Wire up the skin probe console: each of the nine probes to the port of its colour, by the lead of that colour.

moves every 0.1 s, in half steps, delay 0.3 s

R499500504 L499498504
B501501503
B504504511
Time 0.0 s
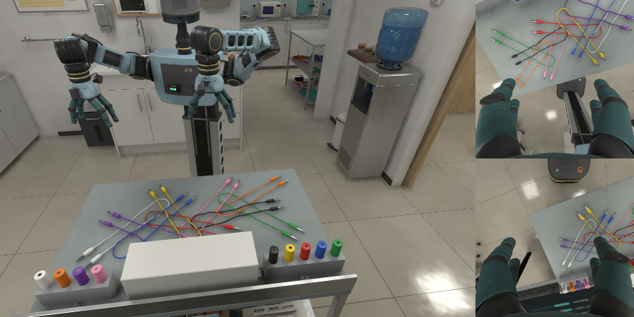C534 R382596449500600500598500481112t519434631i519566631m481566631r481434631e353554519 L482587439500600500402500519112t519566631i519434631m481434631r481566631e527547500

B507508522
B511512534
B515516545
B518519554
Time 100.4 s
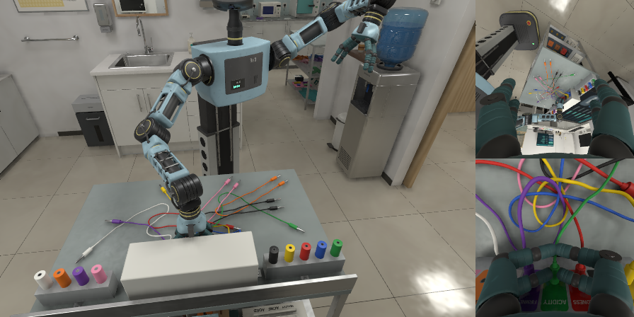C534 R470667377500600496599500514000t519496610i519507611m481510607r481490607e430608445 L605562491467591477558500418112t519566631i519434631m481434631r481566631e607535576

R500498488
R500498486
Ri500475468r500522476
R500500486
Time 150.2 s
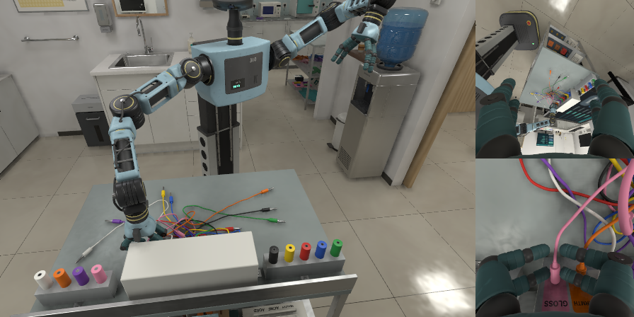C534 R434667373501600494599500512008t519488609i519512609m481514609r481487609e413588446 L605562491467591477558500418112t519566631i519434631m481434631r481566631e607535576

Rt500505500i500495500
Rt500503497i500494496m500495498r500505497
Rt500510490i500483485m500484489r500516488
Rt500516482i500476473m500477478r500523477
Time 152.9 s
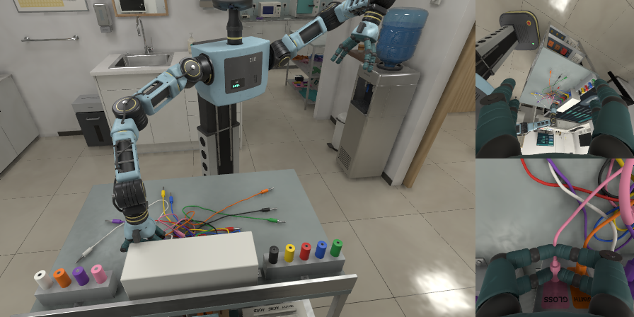C534 R434667371501600493599500512000t519495608i519506608m481511607r481490608e415590445 L605562492467591476558500418112t519566631i519434631m481434631r481566631e607535575

Ri500509501m500507502r500493502
Rr500496501
Rt500499500i500501500m500505502r500499500
Rm500504502
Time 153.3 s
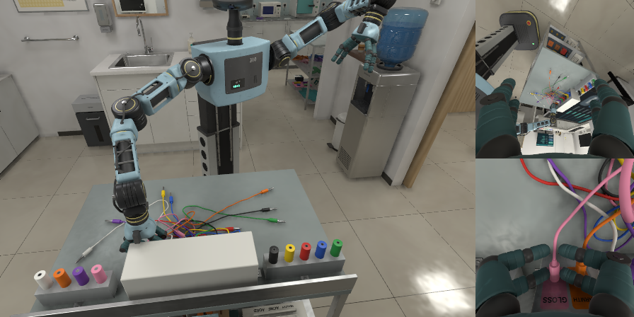C534 R434667371501600493599500513013t519485609i519514608m481515607r481485608e414590445 L605562491467591477558500418112t519566631i519434631m481434631r481566631e607535575

Rt500501500r500501500
Rm500503502
hold
Rm500503503
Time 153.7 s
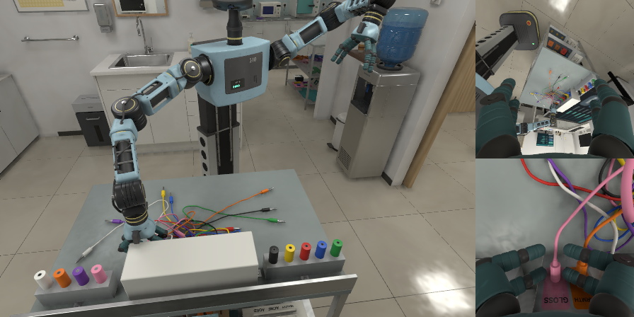C534 R434667371501600494599500512020t519481609i519518609m481518608r481482609e414590445 L605562491467591477558500418112t519566631i519434631m481434631r481566631e607535576

R501496504e503492495 L501496504
R501484504e503480495 L501484504e500484498
R501466504e504464497 L501466504e500468498
R500446502e502452498 L501448504e499452496
R500432502m500499499e500444500 L501434504e499442494
R501430504m500498498e500442498 L499434504e499440494
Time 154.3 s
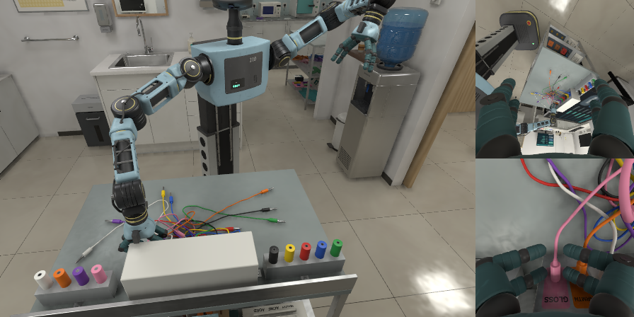C534 R434667371501600494599499512019t519482609i519518609m481519610r481482609e414588445 L605561491467591477558500418112t519566631i519434631m481434631r481566631e607534576

R499436504e502444498 L501438504e499442496
R501442504m500498499e504446497 L500442502e499444496
R500450502e506450497 L500450502e502446498
R500464502e508460497 L500466502e502456502
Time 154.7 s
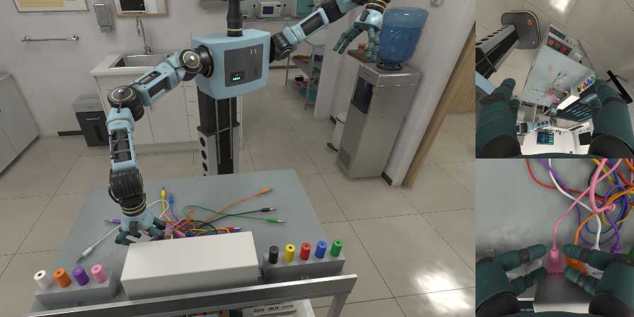C534 R434657371501600494599500512019t519482609i519518609m481520610r481482609e414579445 L605551491467591477558500418112t519566631i519434631m481434631r481566631e606526575

hold
hold
hold
hold
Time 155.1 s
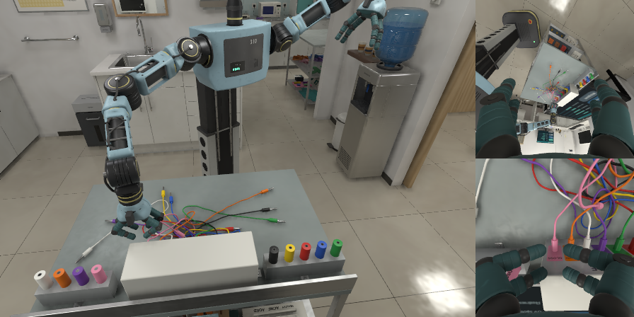C534 R434648371501600494599500512019t519482609i519518609m481518609r481482609e414570445 L605543491467591477558500418112t519566631i519434631m481434631r481566631e607516575

R501486508500488502500 L499498504
R502476512500474502500
R505472522503452504500
R510474531503434504500
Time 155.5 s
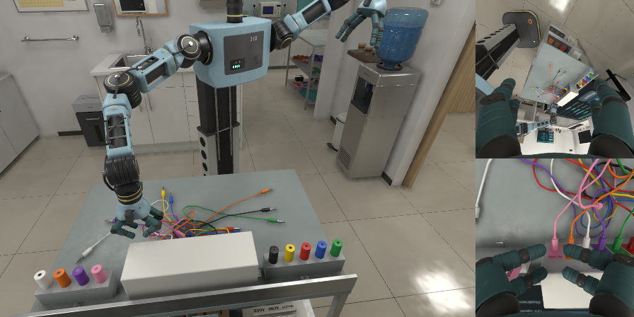C534 R434648371501600494599500513019t519482609i519518609m481518609r481482609e414569445 L605542491467591477558500418112t519566631i519434631m481434631r481566631e607515576

R516480540505420503500
R518488546505414503500
R519494548505412503500
R519500548505410503500
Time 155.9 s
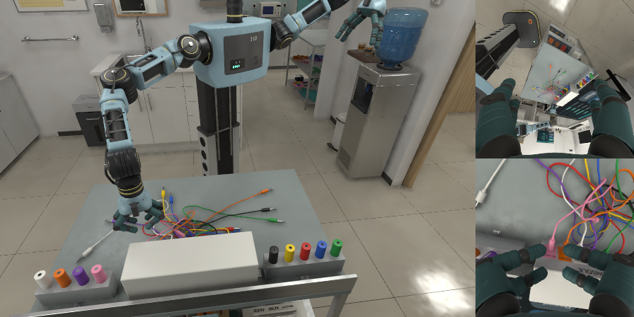C534 R435644374500600495591502540019t519482609i519518609m481518609r481482609e412566446 L605542491467591477558500418112t519566631i519434631m481434631r481566631e607515576

R519504548504410501500
R518510546504410501500
R516512542504414501500
R513516537504422501500
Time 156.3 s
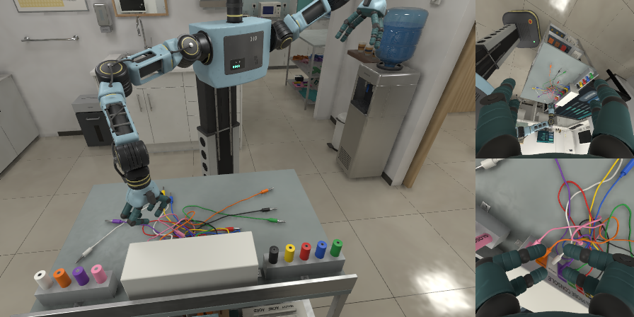C534 R438643382500600497559502581019t519482609i519518609m481518609r481482609e408562448 L605542491467591477558500418112t519566631i519434631m481434631r481566631e607515576

R509520525502440500500
R506522515502458500500
R501516508502476500500
hold
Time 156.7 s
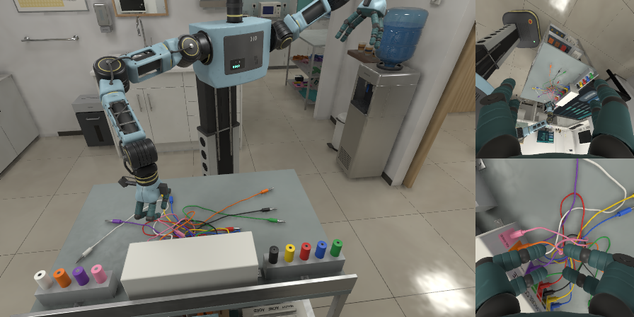C534 R441645388499600499514501599019t519482609i519518609m481518609r481482609e406559450 L605542491467591477558500418112t519566631i519434631m481434631r481566631e607515576

hold
hold
hold
R502518502
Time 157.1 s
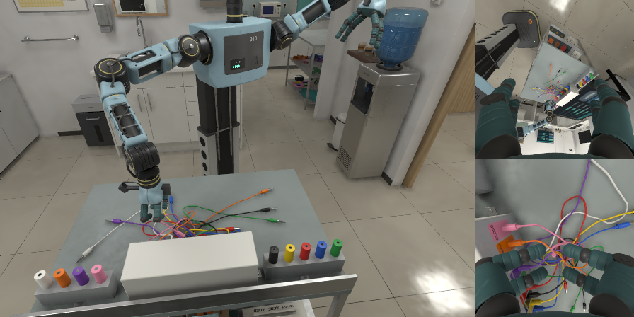C534 R441648389500600501499499600019t519482609i519518609m481518609r481482609e407561450 L605542491467591477558500418112t519566631i519434631m481434631r481566631e607515576

R502538502498502500500
R502554502
R502556500498502498500
R502548502
R502536502
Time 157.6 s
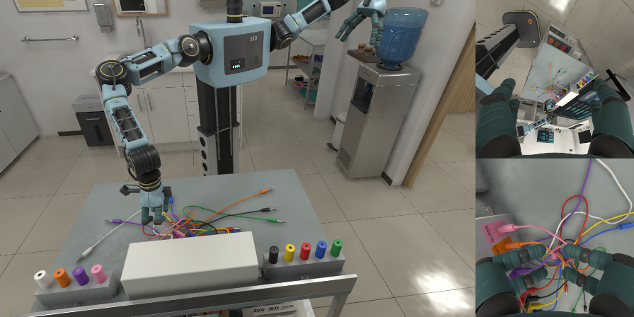C534 R442653389500600500500500600019t519482609i519518609m481518609r481482609e408564449 L605542491467591476558500418112t519566631i519434631m481434631r481566631e607515576

R500520502
hold
hold
hold
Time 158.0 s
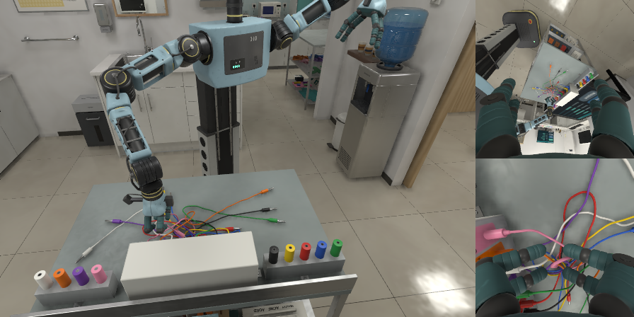C534 R442660389500600500500500600019t519482609i519518609m481518609r481482609e410567448 L605542491467591477558500418112t519566631i519434631m481434631r481566631e607515576

Rt500505500i500495500m500495500r500505500
hold
Rm500495500r500505500
Rt500505500i500495500m500495500r500505500
Rt500505500i500495500m500495500r500505500
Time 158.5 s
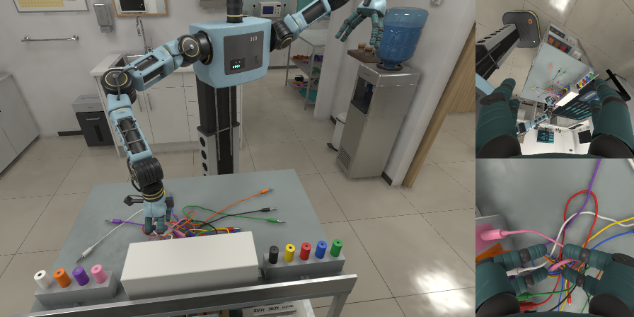C534 R442661389500600500500500600016t519484609i519516609m481516609r481484609e410568448 L605542491467591477558500418112t519566631i519434631m481434631r481566631e607515576

Rm500495500r500505500
Rt500505500i500495500m500495500r500505500
Rt500505500i500495500m500495500r500505500
Rt500505500m500495500r500505500
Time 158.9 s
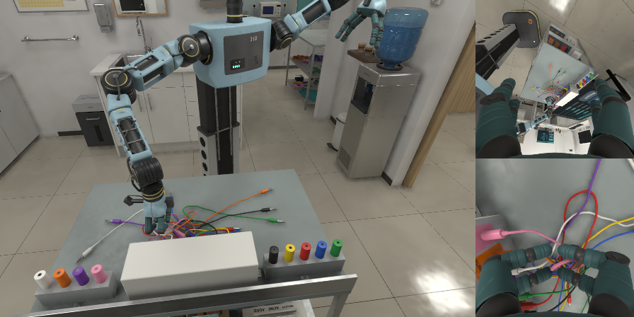C534 R442661389500600500500500600004t519490609i519511609m481510609r481490609e410568448 L605542491467591477558500418112t519566631i519434631m481434631r481566631e607515576

Rt500505500i500495500m500495500r500505500
Rt500505500i500495500m500494499r500506499
Rt500505499i500494499m500493498r500507498
Ri500493499m500498498r500502498
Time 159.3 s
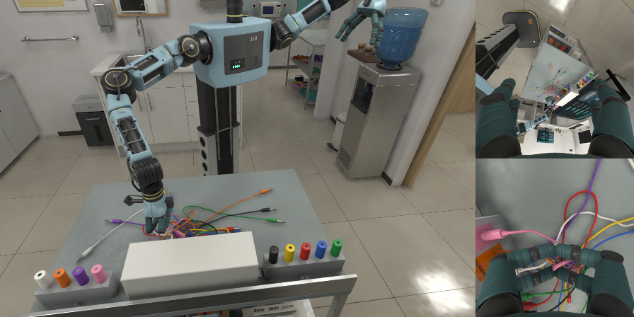C534 R442661389500600500500500600000t519495610i519507610m481507611r481493611e410568448 L605542491467591477558500418112t519566631i519434631m481434631r481566631e607515576

Rt500504496i500494495m500493495r500506495
R498496502t500510490i500485486m500485486r500515486
R496484503t500516484i500478475m500477476r500523476
R492468501t500519479i500475467m500474467r500526467
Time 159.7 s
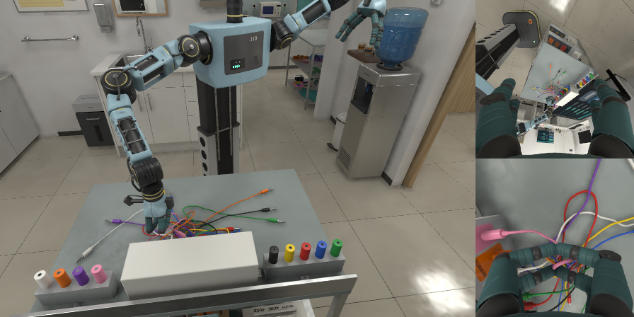C534 R442661389500600500500500600000t519496612i519507612m481507612r481493612e410568448 L605542491467591477558500418112t519566631i519434631m481434631r481566631e607515576

R488458502i500475468r500525468
R488452502t500517482
R488454502
R490456501
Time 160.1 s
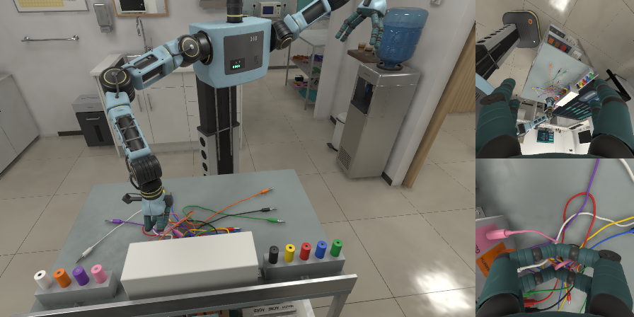C534 R441657389500600500500500600000t519498609i519506610m481505611r481495610e409566449 L605542491467591477558500418112t519566631i519434631m481434631r481566631e607515576

R492470501
hold
hold
hold
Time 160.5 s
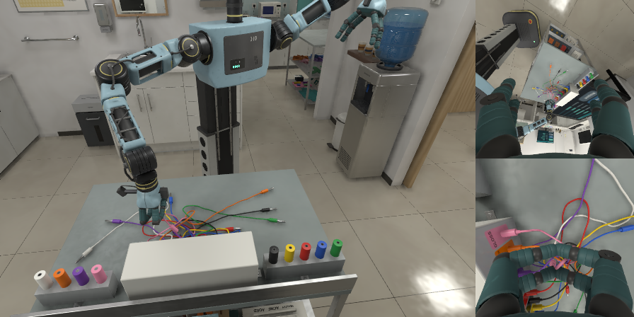C534 R439650389500600499500501600000t519497609i519506610m481505611r481495610e407562450 L605542491467591477558500418112t519566631i519434631m481434631r481566631e607515576

hold
hold
hold
hold
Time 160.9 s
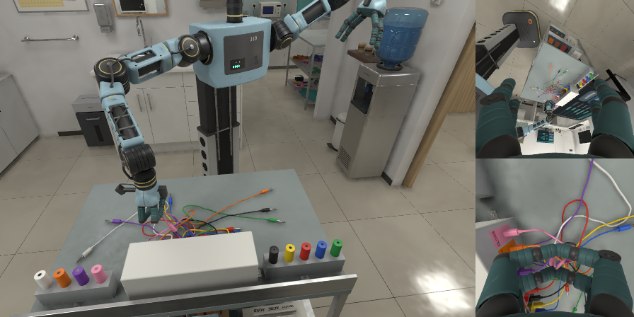C534 R439649389500600500500500600000t519497609i519506610m481505611r481495610e407561450 L605542491467591477558500418112t519566631i519434631m481434631r481566631e607515576

hold
hold
hold
hold
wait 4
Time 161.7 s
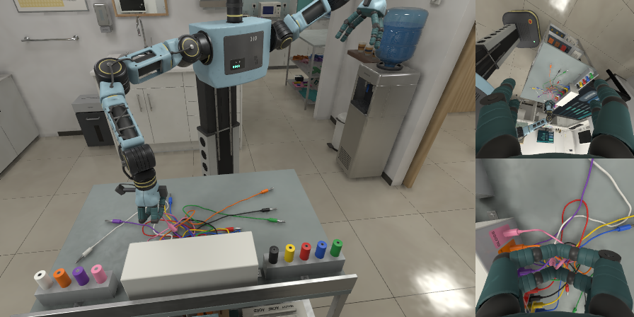C534 R439649389500600500500500600000t519497609i519506610m481505611r481495610e407561450 L605542491467591477558500418112t519566631i519434631m481434631r481566631e607515576

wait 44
R493476507500510500500
R483456510500522500500
R470444514500544500500
R460448518500562500500
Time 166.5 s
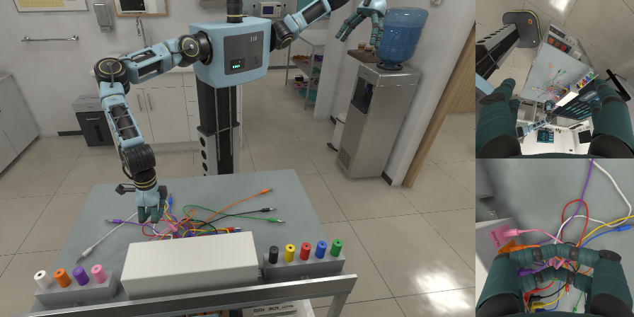C534 R439649389500600500500500600000t519497609i519506610m481505611r481495610e407561450 L605542491467591477558500418112t519566631i519434631m481434631r481566631e607515576

R454462516500576500500
R454478514500582500500
R453492512502584500500
R455498512502584500500
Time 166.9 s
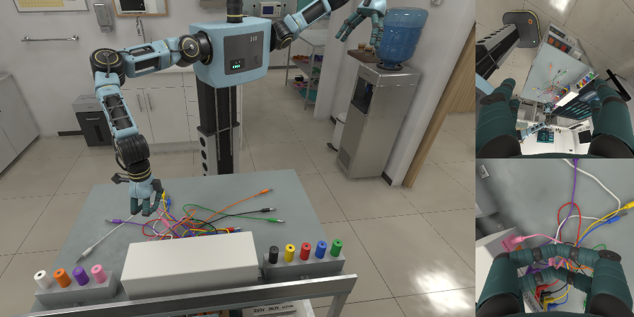C534 R434641391500600499526501596000t519497609i519506610m481505611r481495610e403551453 L605542491467591477558500418112t519566631i519434631m481434631r481566631e607515576

R455504510500584500500
R457508510500586500500
R459514508500586500500
R458516504500584500500
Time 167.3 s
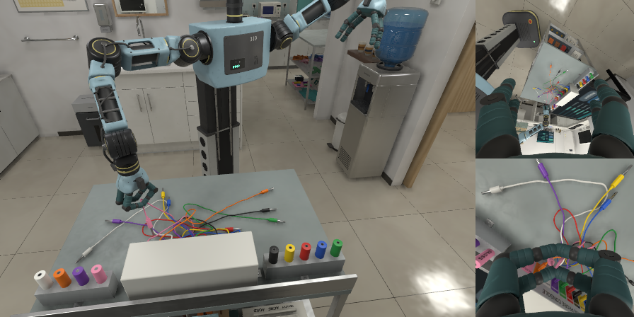C534 R426640392500600500569500572000t519497609i519506610m481505611r481495610e402546455 L605542491467591477558500418112t519566631i519434631m481434631r481566631e607515576

R460522500500584500500
R461526497500584500500
R463532495500584500500
R465538495500584500500
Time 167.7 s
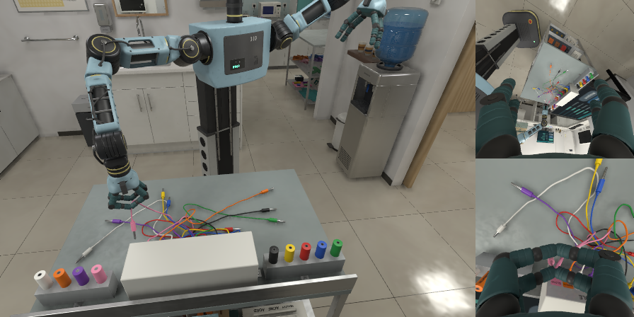C534 R420642393500600500593500536000t519497609i519506610m481505611r481495610e402545455 L605542491467591477558500418112t519566631i519434631m481434631r481566631e607515576

R467548494500586500500
R471558498498584502500
R481572507498572502500
R494582515498558502500
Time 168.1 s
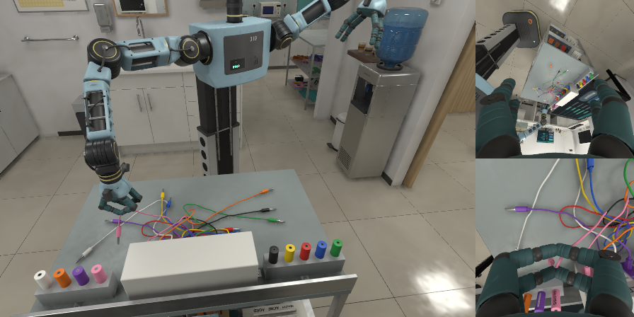C534 R413647392500600500599500487000t519497609i519506610m481505611r481495610e402549454 L605542491467591477558500418112t519566631i519434631m481434631r481566631e607515576

R505582524500536500500
R514576528500520500500
R516562526
R515550522498502500500
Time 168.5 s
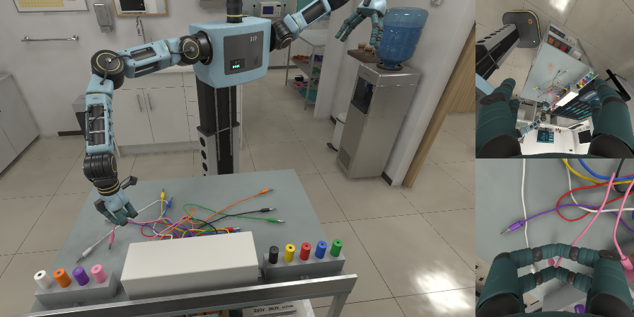C534 R410661392500600500582500443000t519497609i519506610m481505611r481495610e404559452 L605542491467591477558500418112t519566631i519434631m481434631r481566631e607515576

R515540520
R513534518
R508522513
hold
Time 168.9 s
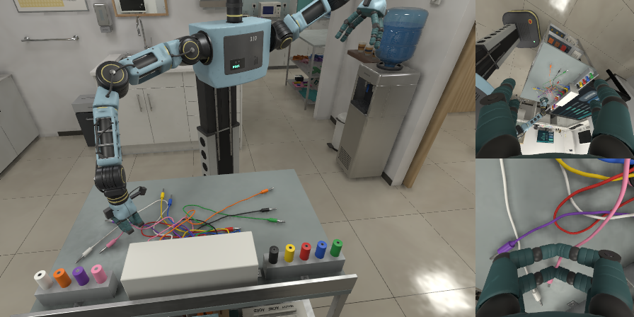C534 R412672396500600500579500438000t519497609i519506610m481505611r481495610e406565452 L605542491467591477558500418112t519566631i519434631m481434631r481566631e607515576

hold
hold
hold
hold
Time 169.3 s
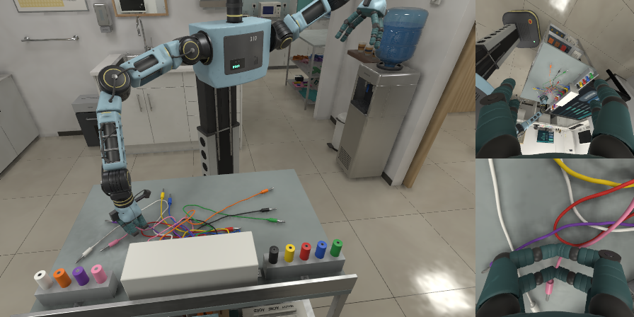C534 R414676398500600500579500439000t519497609i519506610m481505611r481495610e406566452 L605542491467591477558500418112t519566631i519434631m481434631r481566631e607515576

hold
hold
hold
hold
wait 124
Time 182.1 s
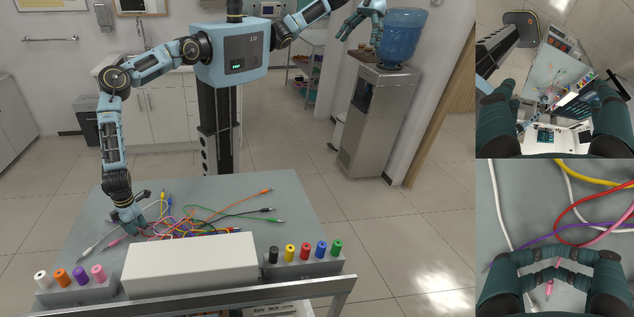C534 R414676398500600500579500439000t519497609i519506610m481505611r481495610e406566452 L605542491467591477558500418112t519566631i519434631m481434631r481566631e607515576

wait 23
Ri500475469
Rt500512487i500479476m500480475r500520476
Rt500499496i500493490m500494490r500506490
Rt500487500i500509498m500510498r500490498
Rt500486501i500513499m500513499r500487499
R501496504i500515501m500514501r500486501
R498474502i500508501m500508501r500492501
R493450495500502500500
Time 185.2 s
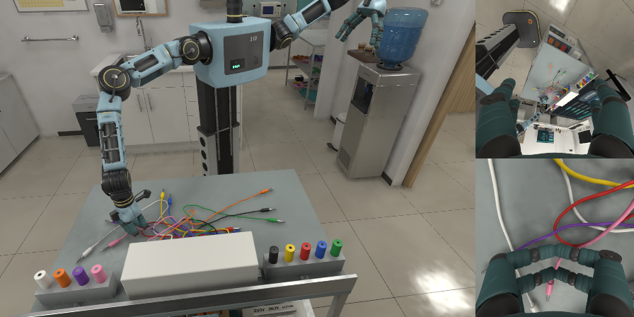C534 R414676398500600500579500439001t519491608i519508608m481508608r481492608e406566452 L605542491467591477558500418112t519566631i519434631m481434631r481566631e607515576

R473430467500504500500
R449424440500508500500
R427434427500514500500
R422454434500518500500
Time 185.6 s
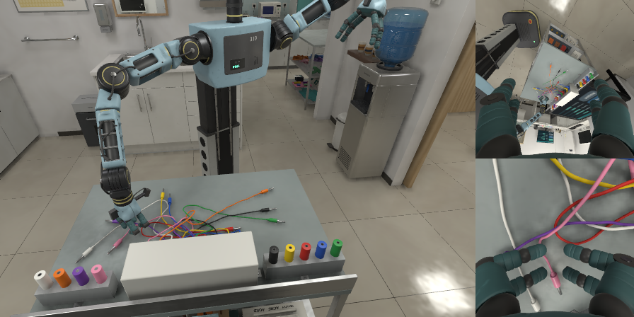C534 R413673398500600500579500438020t519482609i519519609m481518609r481482609e405564452 L605542491467591477558500418112t519566631i519434631m481434631r481566631e607515576

R442492460500516500500
R469524482
R490530499
R498518502
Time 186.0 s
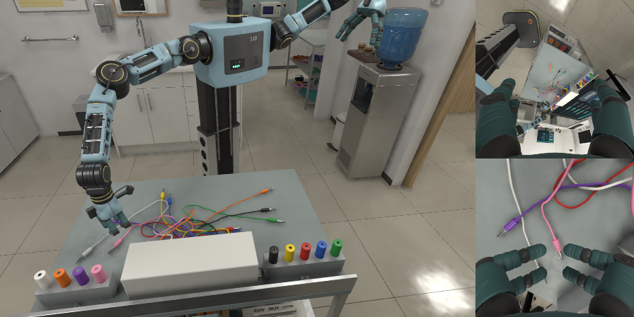C534 R403662387500600500574500433020t519482609i519519609m481518609r481481609e406564451 L605542491467591476558500418112t519566631i519434631m481434631r481566631e607515576

hold
hold
hold
hold
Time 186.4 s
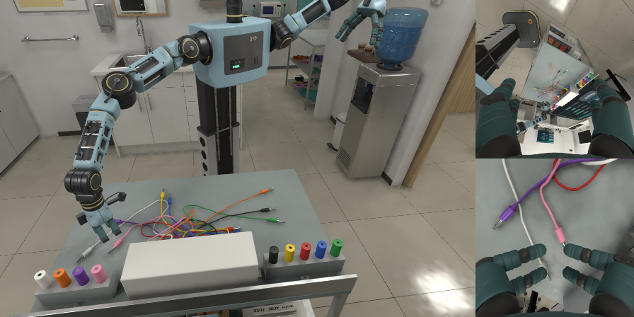C534 R399665384500600500572500430020t519482609i519519609m481518609r481481609e410571449 L605542491467591477558500418112t519566631i519434631m481434631r481566631e607515576

R510512511500486500500
R519528520500470500500e502502498
R528548528500452500500
R533558532500444500500
R528558528500452500500
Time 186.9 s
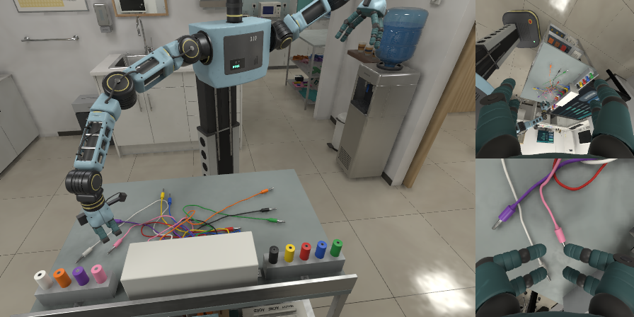C534 R400666385500600500574500433020t519482609i519519609m481518609r481481609e410571449 L605542491467591477558500418112t519566631i519434631m481434631r481566631e607515576

R519552520500468500500
R510540511500484500500
R503528506
R501514504
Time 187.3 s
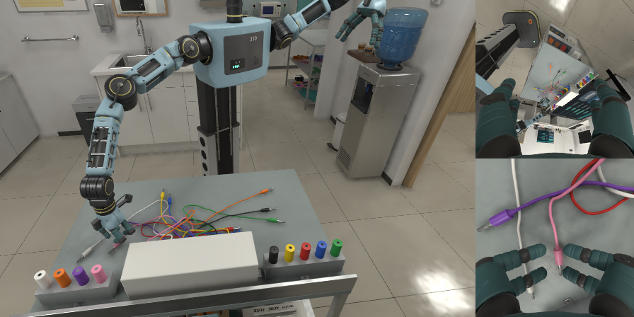C534 R405676389500600500590500457020t519482609i519519609m481518609r481481609e411575450 L605542491467591477558500418112t519566631i519434631m481434631r481566631e607515576

hold
hold
Rt500499500i500499500
R500502502r500501500
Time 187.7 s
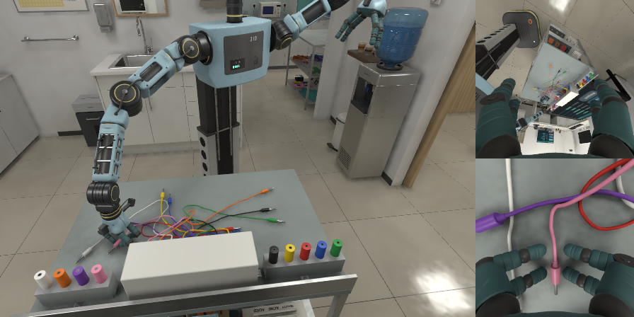C534 R405680390500600500592500461020t519483609i519519609m481518609r481482609e413578449 L605542491467591477558500418112t519566631i519434631m481434631r481566631e607515576

Rm500500501r500501501
Ri500500501
Rt500504501i500495501m500496501r500505501
R500504502
Rt500505500m500495500r500505500
Rt500505500i500495500m500495500r500505500
Rt500505500i500495500m500500501r500500501
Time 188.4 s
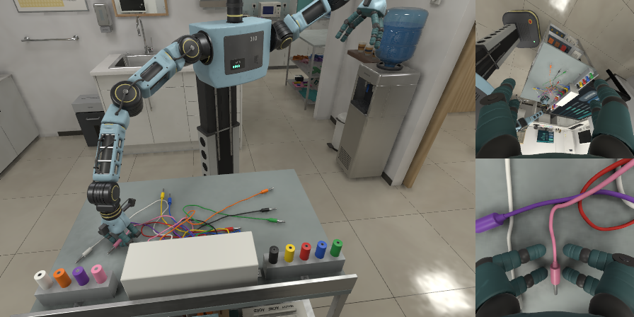C534 R406680390500600500592500461016t519484609i519516609m481516609r481484609e414578449 L605542492467591476558500418112t519566631i519434631m481434631r481566631e607515576

Rt500505500i500495500m500501500r500499500
Rt500505500i500495500r500499500
Rt500505500i500495500
Rt500503500i500498500
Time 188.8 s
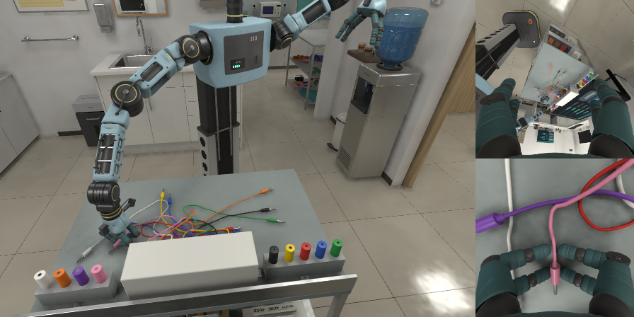C534 R406681390500600500592500461006t519489609i519511609m481513609r481487609e414578449 L605542492467591476558500418112t519566631i519434631m481434631r481566631e607515576

Rt500506495i500490492m500489493r500511493
Rt500512488i500481482m500479483r500520483
Rt500517482i500476472m500475474r500524474
Rt500516484i500477474m500477476r500523476
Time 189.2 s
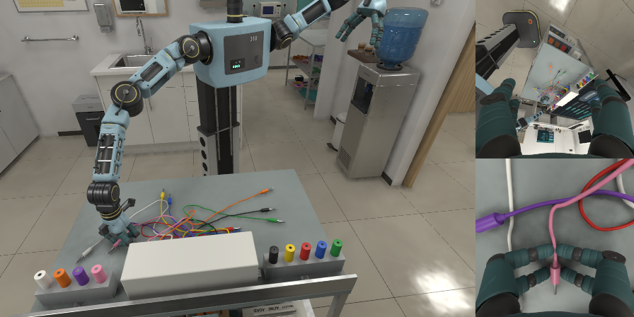C534 R405680390500600500592500461000t519492609i519509609m481515609r481486609e414578449 L605542492467591476558500418112t519566631i519434631m481434631r481566631e607515576

Ri500479477
R501492504t500514487i500480478
R501478504
R500464502495512497500
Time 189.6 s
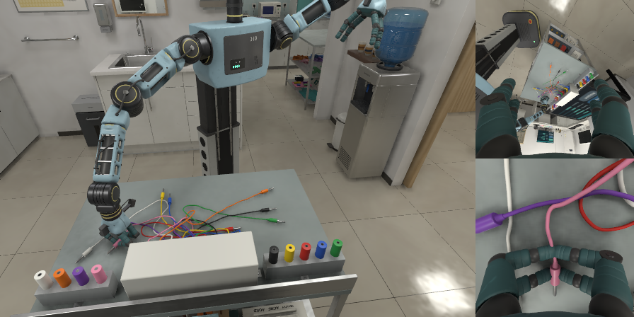C534 R406681390500600500592500461000t519495606i519505606m481511607r481489607e414578449 L605542491467591477558500418112t519566631i519434631m481434631r481566631e607515576

R498456498489532491500
R499452496485554482500
R501452490486568472500
R502452484487574463500
